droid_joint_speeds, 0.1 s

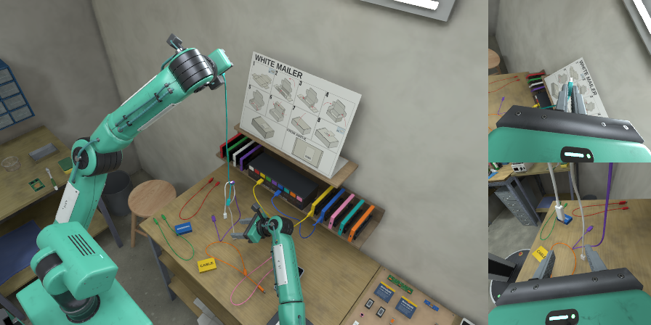R joints 65 25 -57 84 -71 76 -58, 618 16 156, -23 79 -57, 96 29 1, 61. L joints 149 -6 -100 32 77 -101 -89, 622 73 814, 77 44 -46, 64 -52 57, 8. Torso joints 526. Base. Camera 72 -541 1256, 52 50 -69, 69 -73 -1

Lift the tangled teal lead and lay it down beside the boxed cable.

[0.00, 0.23, 0.26, 0.38, 0.07, -0.41, 0.54, 0.18, 0.00, 0.00, 0.00, 0.00, 0.00, 0.00, 0.00, 1.00, 0.000, 0.000, 0.000, 0.00]
